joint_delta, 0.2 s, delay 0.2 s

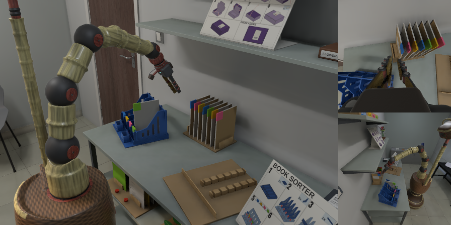R joints -30 10 23 80 -22 39 39, 693 308 305, 52 2 -85, 9 -100 3, 17. Torso joints 120. Base. Camera -27 -1064 917, 40 81 -44, 90 -44 -1

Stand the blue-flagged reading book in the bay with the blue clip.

R573576478440618456293500 B500500500
